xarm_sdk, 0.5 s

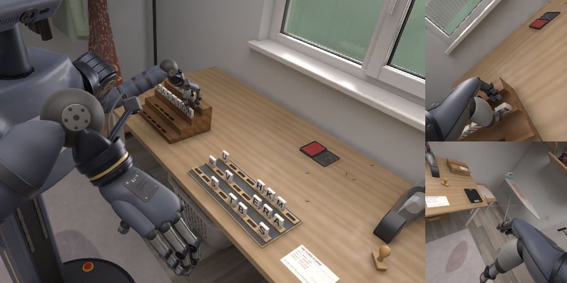R 513 -203 1225, 0 0 -100, 100 0 0, 96, tips 15 -12 123, 21 106 124, 4 106 125, -13 107 122, -28 104 102. L 169 713 915, 0 4 -100, -50 -86 -3, 24, tips 15 -29 124, 24 -65 126, 6 -71 126, -10 -41 62, -22 -39 56. Base. Camera 680 -490 1646, -26 78 -58, 93 36 8
right.set_servo_cartesian([512.7, -202.5, 1225.0, -180.0, 0.0, 89.9])
right.set_gripper_position(850)
right.move_thumb(14.9, -12.0, 123.1)
right.move_index(21.1, 105.7, 124.2)
right.move_middle(3.9, 106.3, 125.3)
right.move_ring(-12.5, 106.7, 121.6)
right.move_little(-28.2, 104.4, 102.2)
left.set_servo_cartesian([168.7, 713.0, 915.1, -178.2, 1.0, -30.2])
left.set_gripper_position(216)
left.move_thumb(14.6, -28.6, 124.2)
left.move_index(23.8, -65.2, 125.7)
left.move_middle(5.9, -70.9, 126.3)
left.move_ring(-10.0, -40.9, 62.1)
left.move_little(-21.5, -39.4, 56.4)
base.move(0.0, 0.0, 0.0)

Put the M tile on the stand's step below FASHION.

right.set_servo_cartesian([512.6, -203.0, 1225.0, -180.0, -0.1, 89.9])
left.set_servo_cartesian([246.1, 646.7, 930.2, -178.3, 1.0, -30.2])
left.set_gripper_position(222)
left.move_thumb(14.7, -26.6, 124.2)
left.move_index(23.8, -67.2, 125.7)
left.move_middle(5.9, -67.3, 125.5)
left.move_ring(-10.0, -40.8, 65.0)
left.move_little(-21.2, -39.3, 58.8)
base.move(-0.1, 0.1, 0.0)
